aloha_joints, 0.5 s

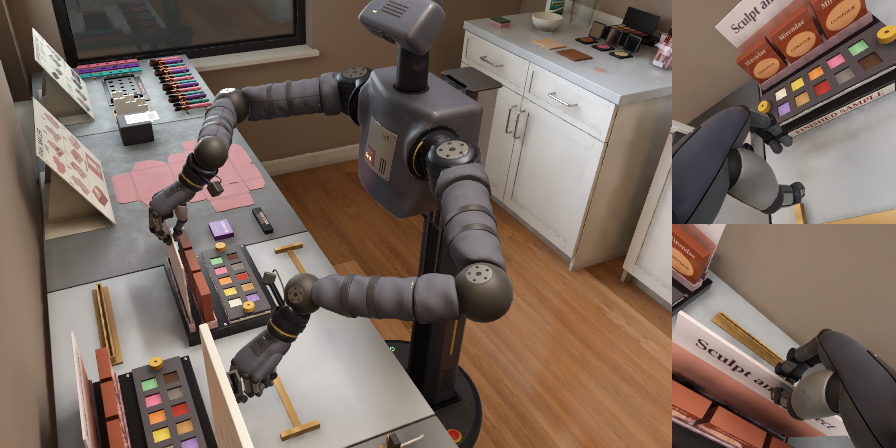R joints 80 28 -81 99 44 -85 69, 603 -76 211, 4 -7 -100, 100 0 4, 0, tips 15 41 124, 24 54 125, 6 54 125, -10 43 56, -22 42 51. L joints 75 68 -94 111 44 -57 69, 542 330 111, 0 0 -100, -99 -17 0, 43, tips 15 -18 125, 24 -76 125, 7 -75 125, -10 -40 66, -22 -39 60. Torso joints 722. Base. Camera 728 1103 1019, -34 -75 -56, -91 41 1
[1.317, 1.185, -1.634, 1.930, 0.760, -1.002, 1.196, 0.45, 0.015, -0.018, 0.125, 0.024, -0.076, 0.125, 0.007, -0.075, 0.125, -0.010, -0.040, 0.066, -0.022, -0.039, 0.060, 1.403, 0.487, -1.416, 1.731, 0.769, -1.480, 1.198, 0.00, 0.015, 0.041, 0.124, 0.024, 0.054, 0.125, 0.006, 0.054, 0.125, -0.010, 0.043, 0.056, -0.022, 0.042, 0.051, 0.722, 0.000, 0.000, 0.000]

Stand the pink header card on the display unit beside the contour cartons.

[1.317, 1.185, -1.634, 1.930, 0.759, -1.002, 1.196, 0.45, 0.015, -0.018, 0.124, 0.024, -0.075, 0.125, 0.006, -0.075, 0.125, -0.010, -0.040, 0.066, -0.021, -0.039, 0.060, 1.381, 0.486, -1.425, 1.726, 0.745, -1.464, 1.205, 0.00, 0.017, 0.059, 0.116, 0.022, 0.045, 0.122, 0.005, 0.045, 0.121, -0.010, 0.044, 0.055, -0.021, 0.041, 0.051, 0.722, 0.000, 0.000, 0.000]
